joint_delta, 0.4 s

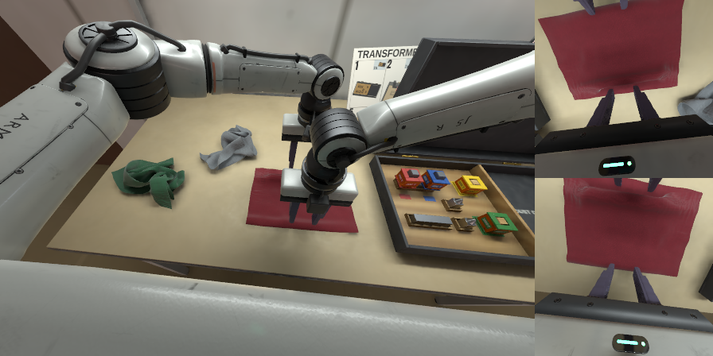R joints 110 22 -114 122 -83 67 -86, 328 -64 848, 0 0 -100, 1 -100 0, 45. L joints 96 -3 -105 65 103 -78 -113, 494 -59 848, 0 0 -100, 0 100 0, 45. Torso joints 308. Base. Head 6 54. Camera 142 7 1267, 58 6 -81, 10 -100 0

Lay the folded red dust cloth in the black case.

R490497492498485493506500 L501510499539493508530500 B500500500 E500500
